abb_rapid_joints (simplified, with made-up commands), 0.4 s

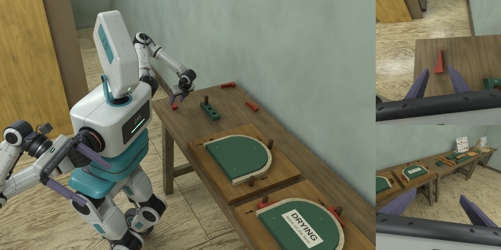R joints 113 125 -35 135 -54 89 22, 242 -387 403, 86 11 -50, 8 -99 -8, 128. L joints 64 131 -86 137 -103 93 155, 54 547 66, -40 27 -87, 55 83 0, 56. Torso joints 302. Base. Camera 744 -891 1157, -31 72 -62, 91 41 3
T_ROB_R: MoveAbsJ [113.1,125.0,-35.5,135.1,-54.1,88.7,21.8], v10, fine, tool0;
T_ROB_R: g_MoveTo 128.0;
T_ROB_L: MoveAbsJ [63.8,130.8,-86.0,136.6,-102.7,92.9,155.0], v10, fine, tool0;
T_ROB_L: g_MoveTo 56.4;
Set_torso [302.3];
Set_base [0.0,0.0,0.0];

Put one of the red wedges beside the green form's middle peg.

T_ROB_L: MoveAbsJ [63.0,130.2,-89.9,136.3,-105.9,89.4,155.5], v50, fine, tool0;
Set_base [-0.1,0.1,0.0];
